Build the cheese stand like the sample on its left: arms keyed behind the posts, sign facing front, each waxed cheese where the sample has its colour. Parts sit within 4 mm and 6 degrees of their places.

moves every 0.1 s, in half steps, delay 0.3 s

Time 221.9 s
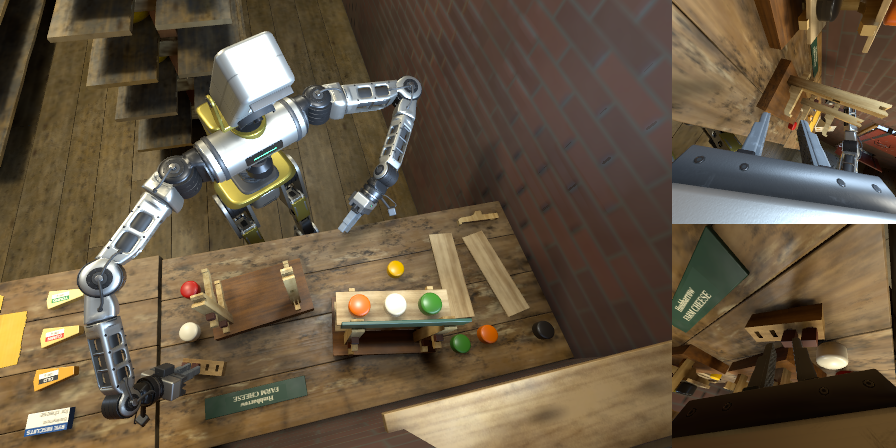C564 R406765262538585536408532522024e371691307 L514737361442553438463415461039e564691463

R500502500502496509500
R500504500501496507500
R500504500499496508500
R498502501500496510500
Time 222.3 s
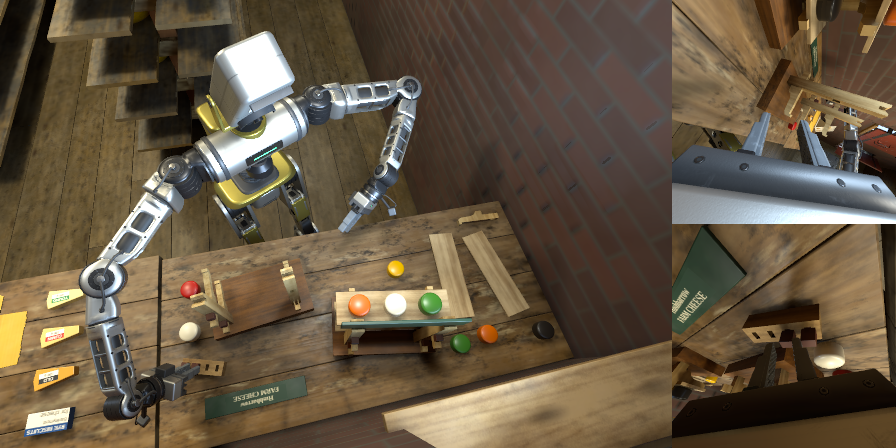C564 R406765262533586538406527520024e373691306 L514737361442553438463415461039e564691463

R498504501502496509500
R500504500502496509500
R498506501500496510500
R501506502500494510500
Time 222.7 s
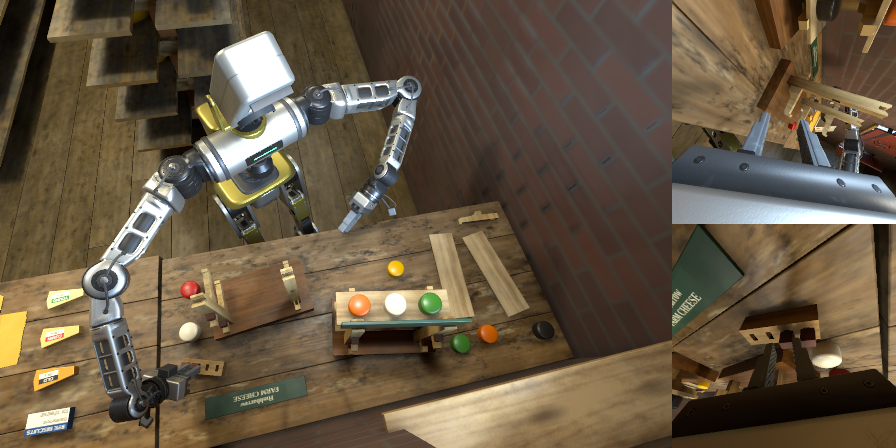C564 R406765262526588539404521517024e375690305 L514737361442553438463415461039e564691463

R500504503500494510500
R500504500500496510500
R500506500500496510500
R500508500500496510500
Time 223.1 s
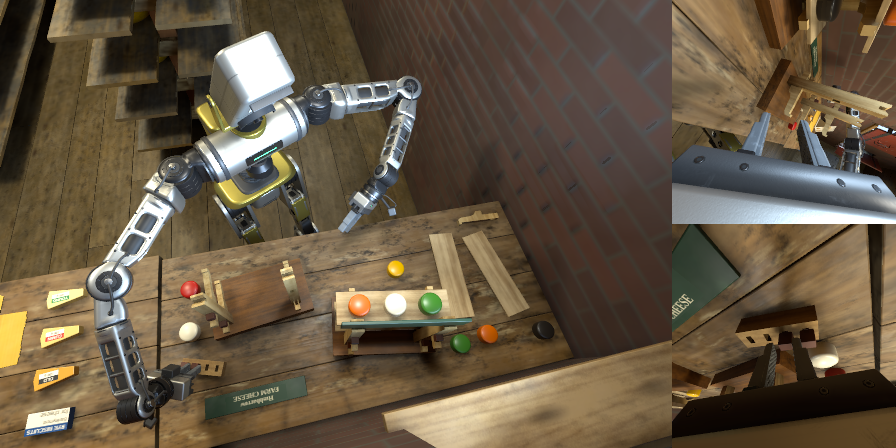C564 R406766262518589541402514514024e378690304 L514737361442553438463415461039e564691463

R500508500500494510500
R501508502500494510500
R501508502502496509500
R500508500
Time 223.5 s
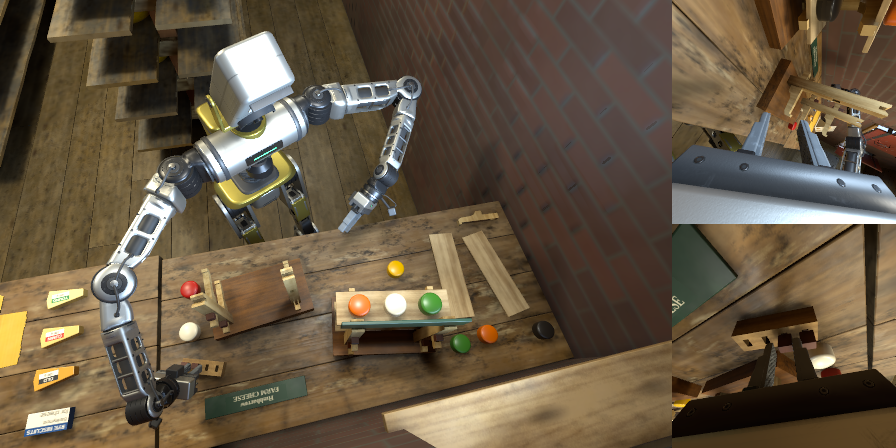C564 R405768262510591541401506511024e381691303 L514737361442553438463415461039e564691463

R500508500500498503500
R500508500500498503500
R501506502
hold
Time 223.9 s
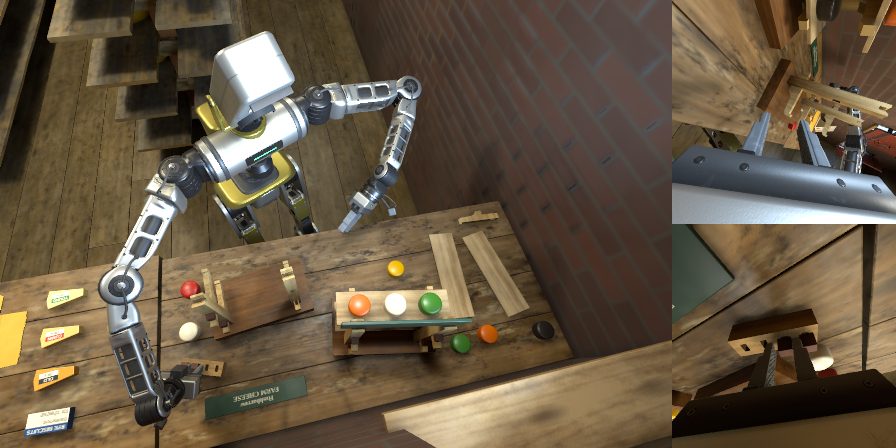C564 R406770263504591542400501508024e383691303 L514737361442553438463415461039e564691463

hold
hold
R500500500500500500476
hold
